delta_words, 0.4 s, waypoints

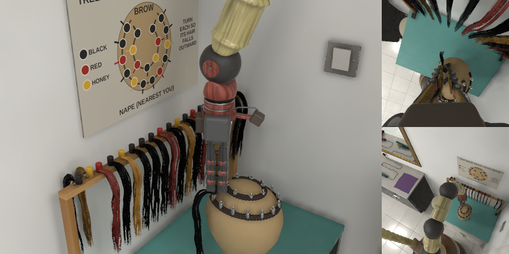R 58 549 818, 0 100 0, 17 0 99, 12. Base. Camera 1543, 0 45 89, 100 0 0

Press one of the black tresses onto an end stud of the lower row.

R down 4 cw 1 close 12 B500499500
